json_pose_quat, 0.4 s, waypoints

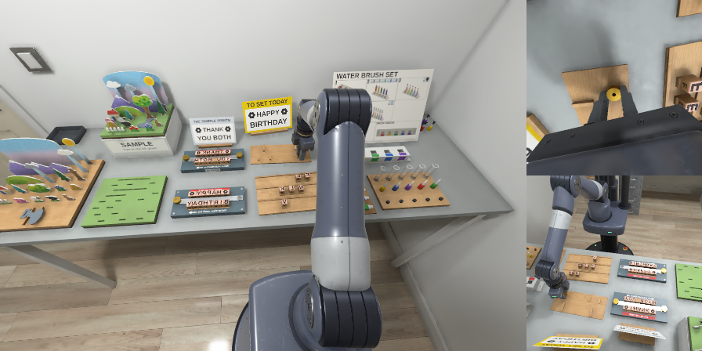R 643 -58 21, 0 0 -100, -99 -14 0, 24. Base. Camera 17 148 685, 62 -5 -78, -7 -100 0
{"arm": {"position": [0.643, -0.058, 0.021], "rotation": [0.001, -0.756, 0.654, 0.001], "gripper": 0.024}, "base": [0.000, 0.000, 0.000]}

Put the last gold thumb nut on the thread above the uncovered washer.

{"arm": {"position": [0.627, -0.039, 0.062], "rotation": [0.001, -0.794, 0.608, 0.001], "gripper": 0.000}}
